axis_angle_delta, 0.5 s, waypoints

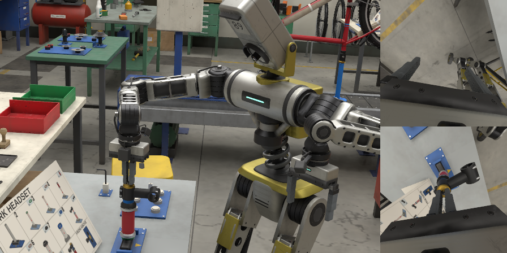R 471 -161 950, 0 0 -100, -52 86 0, 8. L 300 380 1031, 0 0 -100, 0 -100 0, 110. Base. Camera 1401 1160 1662, -63 -71 -31, -76 65 5

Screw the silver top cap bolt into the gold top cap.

right position: 0.0 0.0 0.0; rotation: 0.00 0.00 -1.00 64.1; gripper: 0.0
left position: 0.0 0.0 0.0
base: 0.0 0.0 0.0
